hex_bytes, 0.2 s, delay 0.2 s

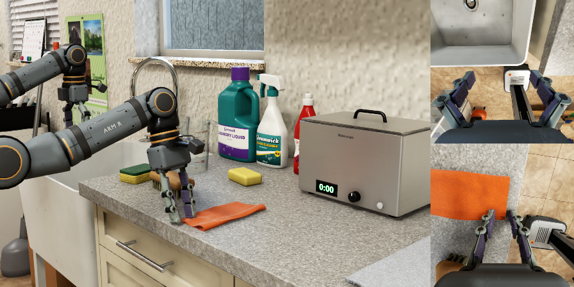R -74 356 1004, 20 96 -17, -69 2 -72, 31. L -412 275 1481, 0 100 0, 64 0 -77, 106. Camera 1287, 0 21 98, 100 1 0

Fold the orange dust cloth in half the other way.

7FC7D48037ED7F37FAEB58047FD803800800800000
